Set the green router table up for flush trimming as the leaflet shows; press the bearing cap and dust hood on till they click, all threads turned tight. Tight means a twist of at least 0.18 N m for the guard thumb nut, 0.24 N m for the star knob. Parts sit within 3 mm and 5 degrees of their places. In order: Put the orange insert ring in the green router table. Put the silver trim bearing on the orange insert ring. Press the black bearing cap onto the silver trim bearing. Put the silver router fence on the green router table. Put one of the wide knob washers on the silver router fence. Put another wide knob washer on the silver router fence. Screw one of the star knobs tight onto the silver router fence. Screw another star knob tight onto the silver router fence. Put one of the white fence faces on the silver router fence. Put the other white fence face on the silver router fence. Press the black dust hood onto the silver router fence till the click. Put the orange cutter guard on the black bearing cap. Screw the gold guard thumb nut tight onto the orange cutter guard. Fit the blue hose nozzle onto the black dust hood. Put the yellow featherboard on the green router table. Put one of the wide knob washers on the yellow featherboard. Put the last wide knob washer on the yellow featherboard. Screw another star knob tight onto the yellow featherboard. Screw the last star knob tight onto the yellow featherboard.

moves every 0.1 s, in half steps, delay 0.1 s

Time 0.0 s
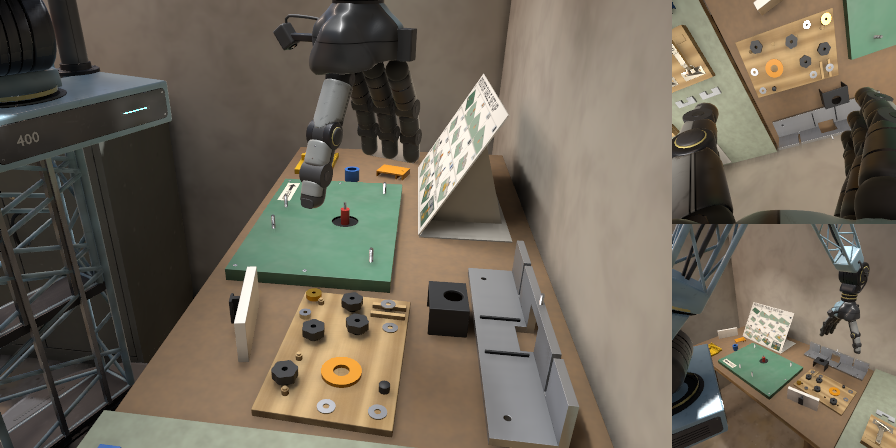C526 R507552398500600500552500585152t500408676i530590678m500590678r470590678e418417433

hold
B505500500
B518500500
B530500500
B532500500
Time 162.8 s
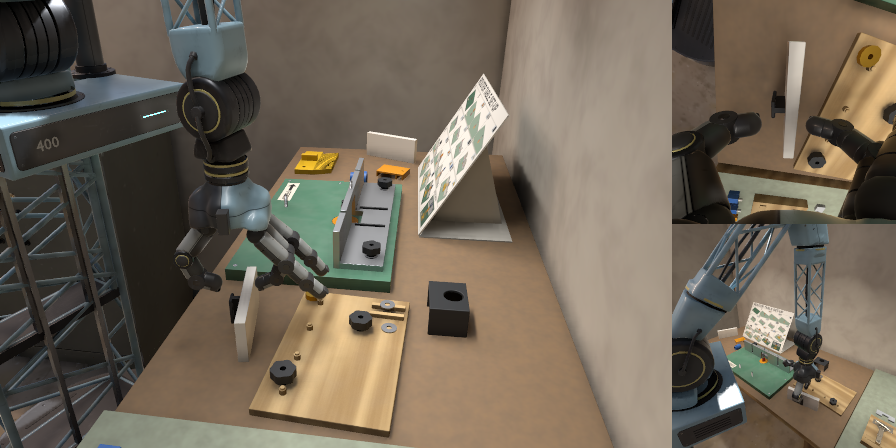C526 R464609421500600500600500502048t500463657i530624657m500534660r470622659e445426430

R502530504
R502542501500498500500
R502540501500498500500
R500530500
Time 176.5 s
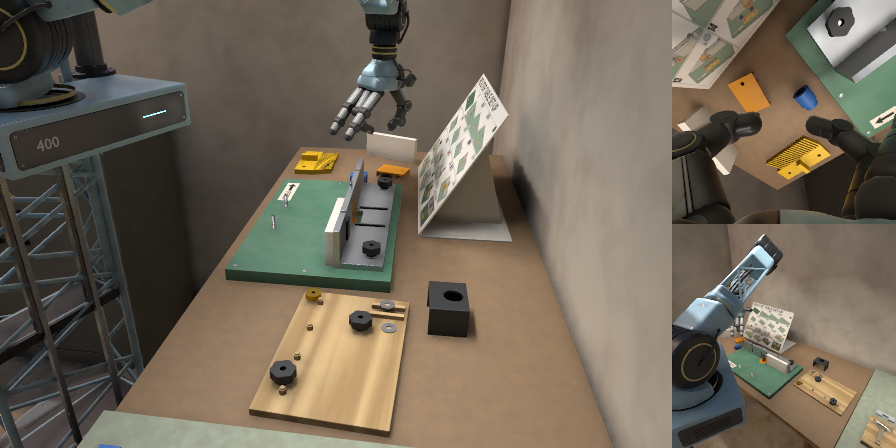C526 R529594581498600498420498440048t500464658i530625657m500534660r470625657e488470486

R528500604501478498500
R530504605501478498500
R530506605502478497500
R530510603502478497500
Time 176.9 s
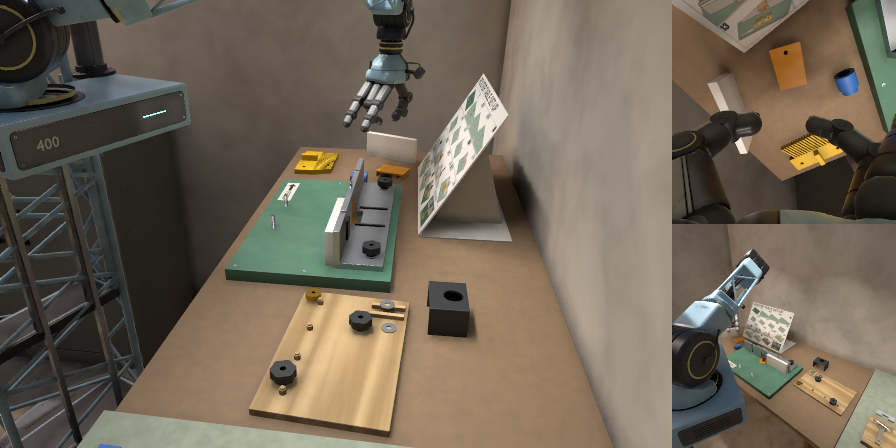C526 R535595603498600499431498427048t500464658i530625657m500534660r470625657e489482504

R527518596502478497500
R519522573502484497500
R513520544502490497500
R509518526502494497500
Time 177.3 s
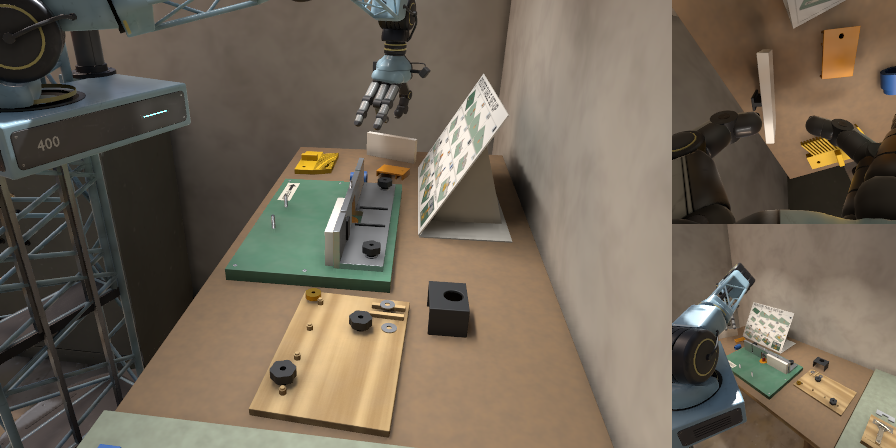C526 R540599621499600499442498419048t500464658i530625657m500534660r470625657e486497523

R507518525501494498500e494536525
R506520529501494498500e500554517
R507520527501494498500e505572511
R509526519e505580504
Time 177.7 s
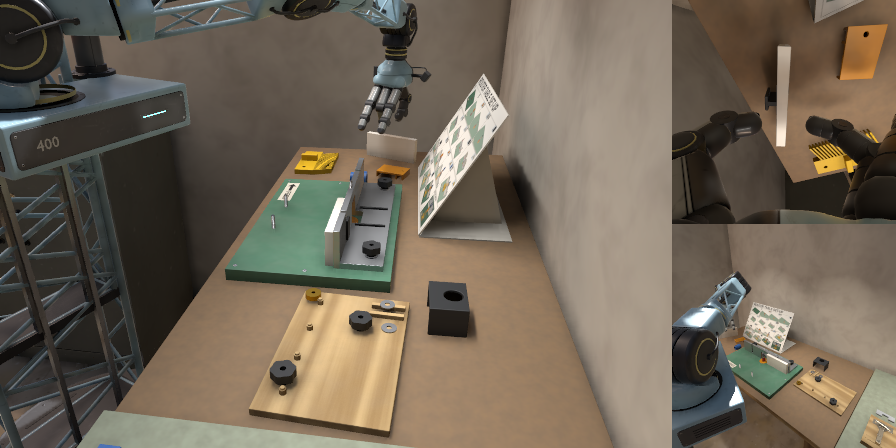C526 R541603627499600499446499416048t500464658i530625657m500534660r470625657e484506529

R505534514501498498500e507588497
R504530508e506570495
R503518502
hold
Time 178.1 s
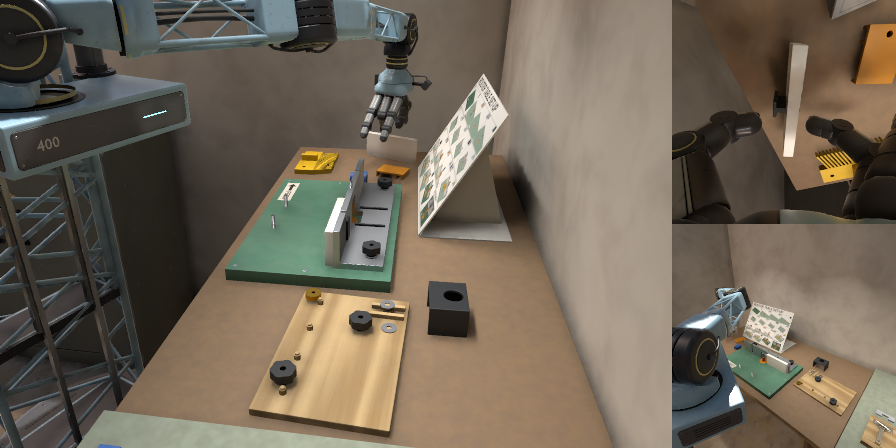C526 R542609629499600500447499415048t500464658i530625657m500534660r470625657e485523530

hold
hold
R500502500
R497514498
R492530497e503524492
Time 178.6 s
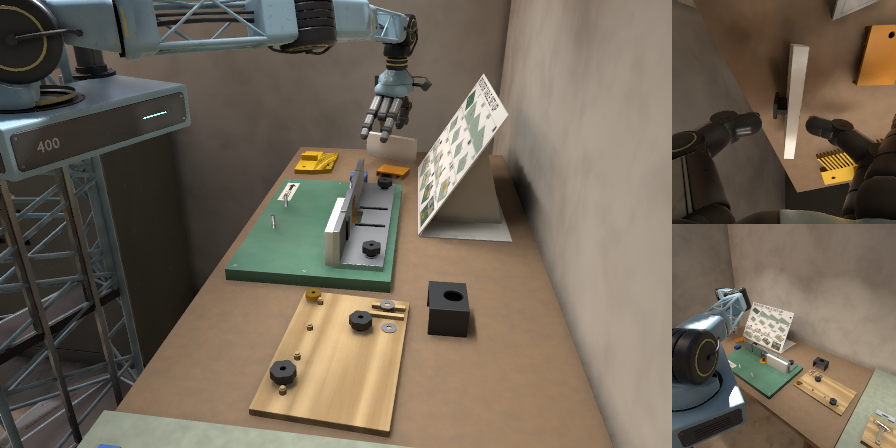C526 R542609629500600500447500415048t500464658i530625657m500534660r470625657e485524530

R495540496e501532491
R497542498501500498500
R498532499
R498516499
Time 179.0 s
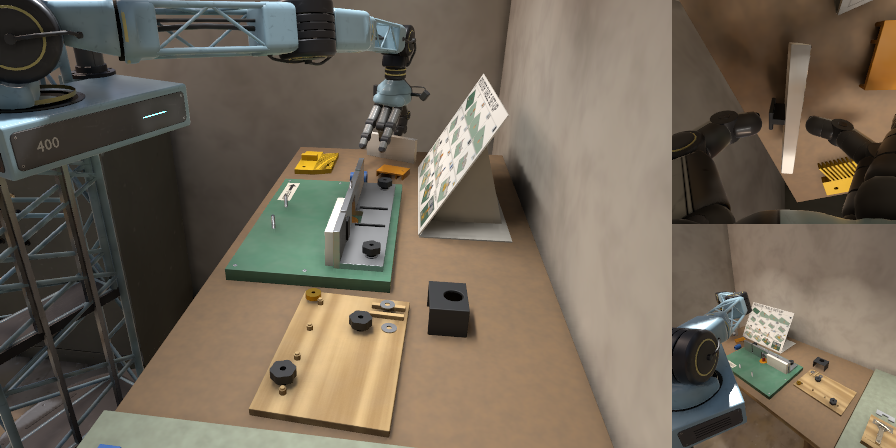C526 R541617629500600500447500415048t500464658i530625657m500534660r470625657e485529529

R498506499
hold
R501500498
hold
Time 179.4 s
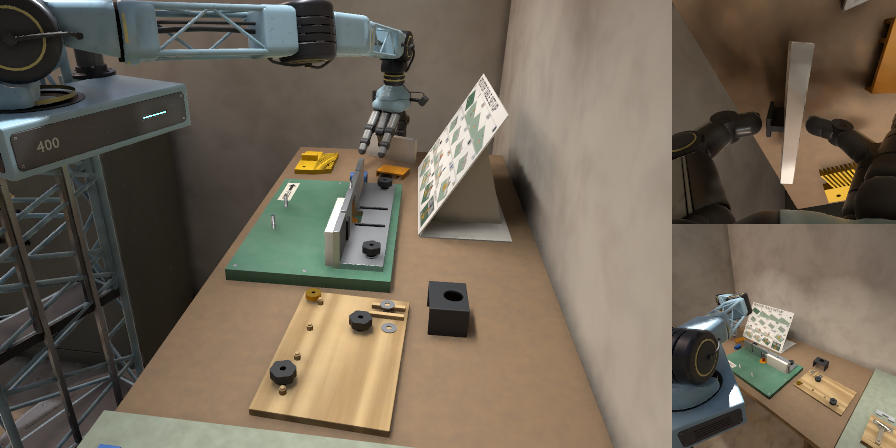C526 R541620629500600500447500415048t500464658i530625657m500534660r470625657e485530529

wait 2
Rt500503500m500497500
Rt500504500m500495500
hold
Rt500503500m500495500
Rt500506500m500495500
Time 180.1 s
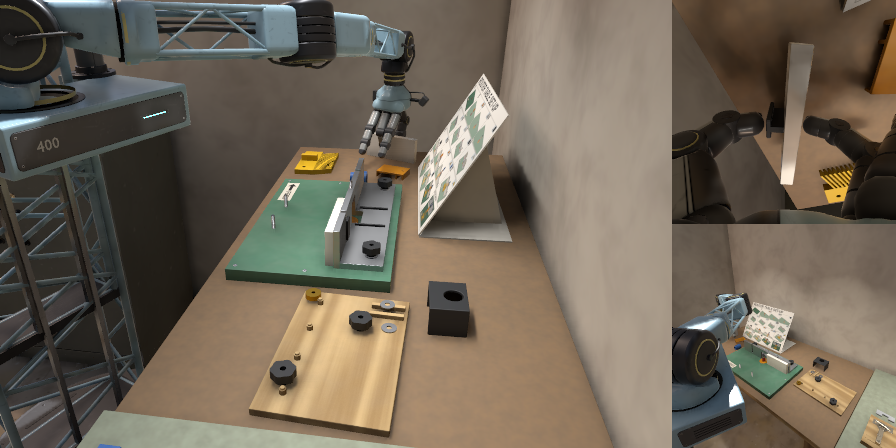C526 R541620629500600500447500415041t500466658i530625657m500530660r470625657e485530529

Rm500495500
Rm500495500
Rt500499500m500495500
Rt500501499i500499501m500496499r500499501
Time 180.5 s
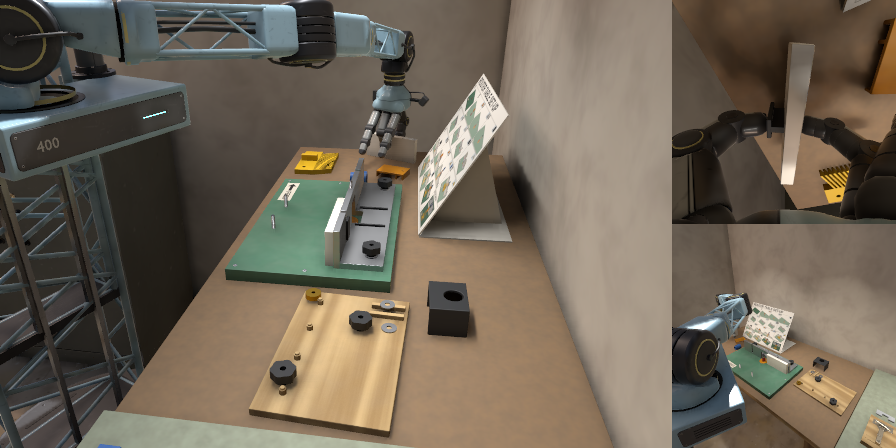C526 R541620629500600500447500415032t500471658i530625657m500526660r470625657e485530529

Rt500506497i500494505m500489495r500494505
Rt500512494i500493506m500483491r500493506
Rt500513494i500493506m500482490r500492506
Rt500514494i500492506m500480490r500492506
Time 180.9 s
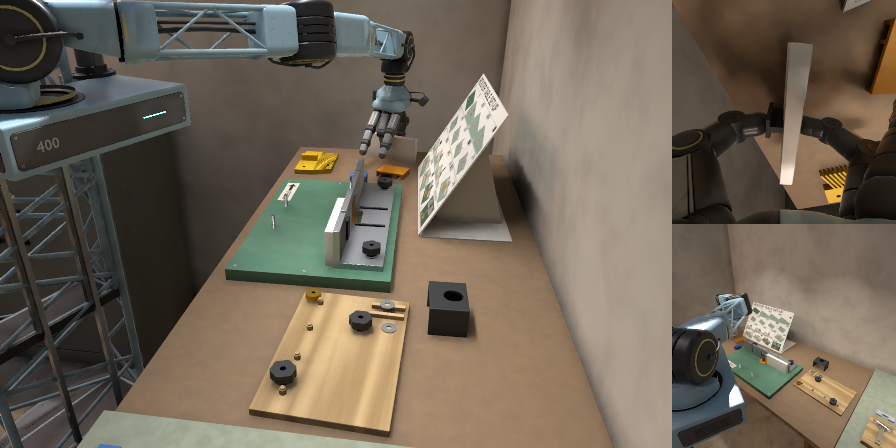C526 R541620629500600500447500415029t500471657i530621660m500523659r470620660e485530529

Ri500492506r500492506
R500496500t500513495i500492506r500492505
R500492500i500492505r500492505
R498486499i500492505r500492505
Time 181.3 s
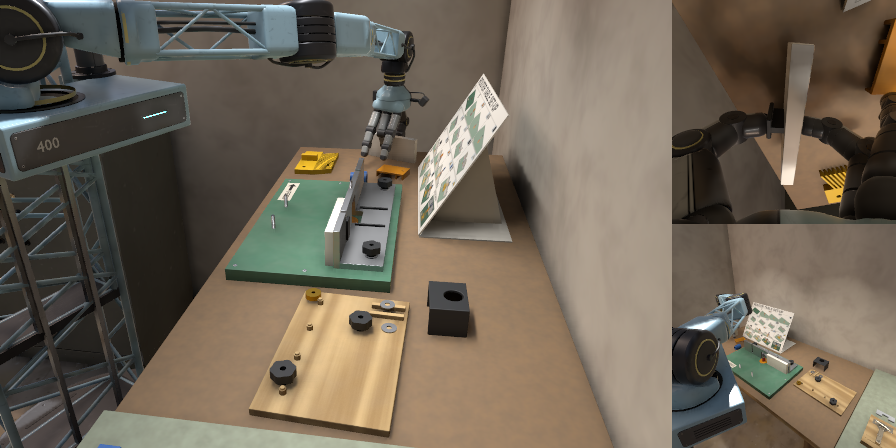C526 R541620629500600500447500415028t500472657i530612667m500523659r470611667e485530529

R498480499i500493504r500492505
R498470499i500493504r500492505
R498458499i500494503r500492504
R497442490500504500500e511468485
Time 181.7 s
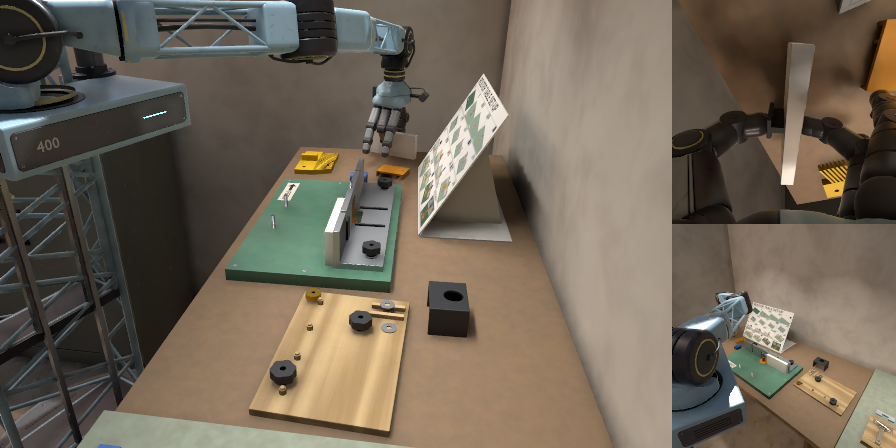C526 R541616629500600500447500415028t500473657i530603673m500523659r470602673e486527528

R494422481499508502500i500496502r500496502e513458468
R486410465499512502500e523450448
R479416448500518500500i500497501r500498501
R474430427500524500500
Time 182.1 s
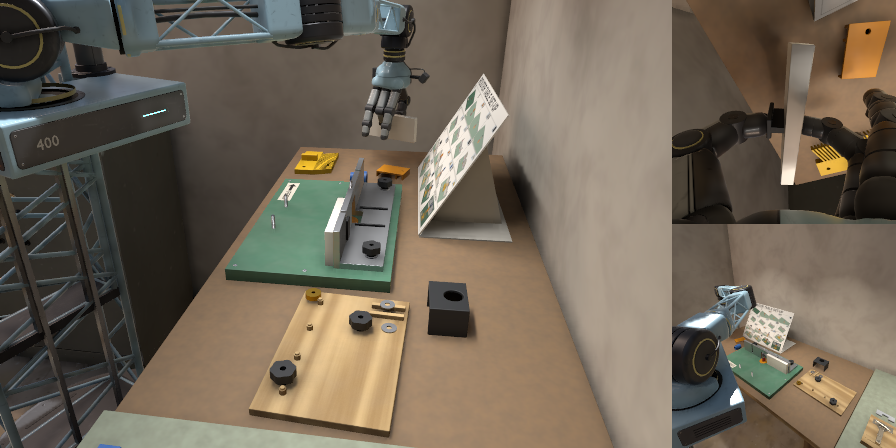C526 R540601625501600500443500418028t500473657i530598675m500523659r470596676e489519521

R469444413500530503500
R465462405499534504500i500499500e525460390
R462478402499536504500e521472389
R464490400499536504500e514472392
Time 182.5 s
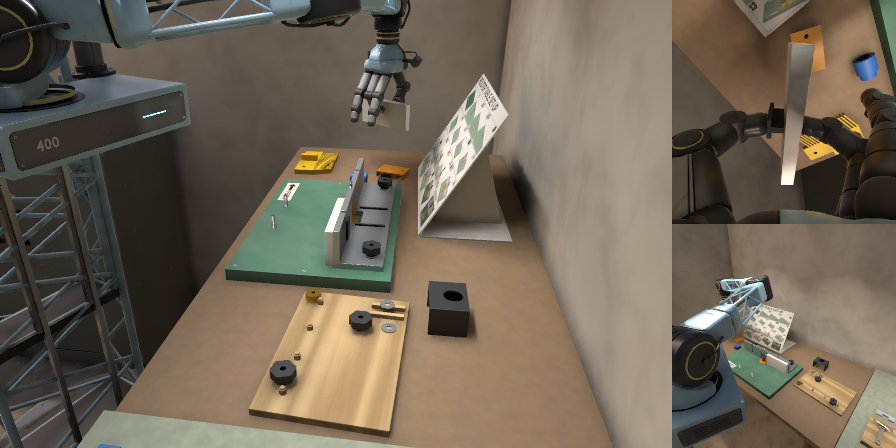C526 R534589608502600501427501432028t500473657i530596676m500523659r470595676e496507499

R462494399498536503500e508472397
R462496399498536503500e503478396
R462500399499536504500e499480398
R462500399499536504500e494476399
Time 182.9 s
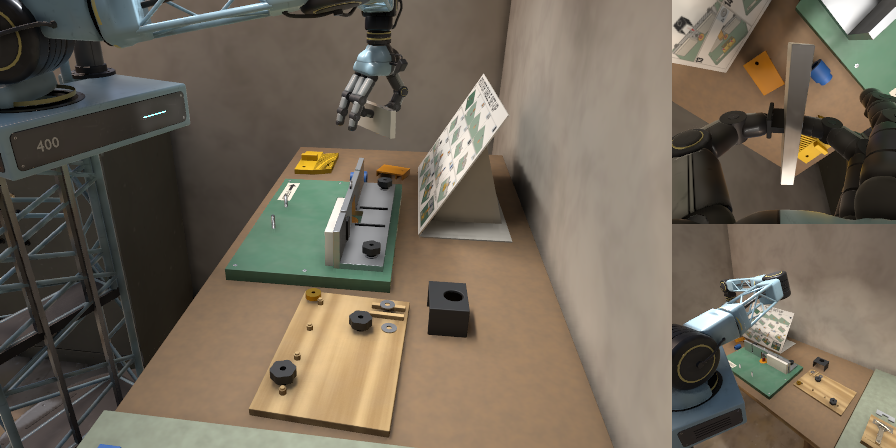C526 R527587587501600500411501453028t500473657i530595676m500523659r470595676e499501476

R462500399500536503500e490476401
R461500400499536502500e486478403
R462500399498536503500e480476404
R462502399499536504500e476478406
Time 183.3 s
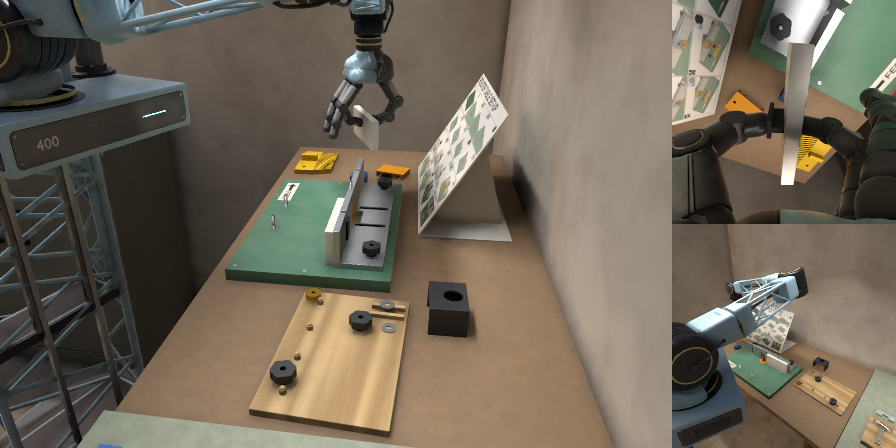C526 R519588566501600500402501478028t500473657i530595676m500523659r470595676e497496454

R462502399500536503500e472480406
R464508403499536502500e470480412
R465518411498532503500e473492424
R475532435499524504500
